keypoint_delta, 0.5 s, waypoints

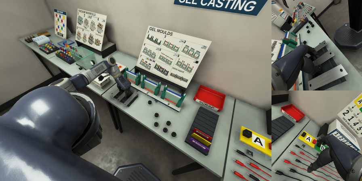R 540 414 40, 0 100 0, 60 0 80, 96, tips 15 -12 123, 21 106 124, 4 106 125, -13 107 122, -28 104 102. L -83 594 488, 0 100 1, -81 0 59, 24, tips 15 -27 124, 24 -66 125, 7 -66 125, -10 -40 61, -21 -40 55. Base. Head 37 49. Camera 617, 0 75 66, 100 0 0

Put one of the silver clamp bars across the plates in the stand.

R500500500 L512438528506499480492499518t502477492i499510497m499512495r500499495l500499497 B500500500
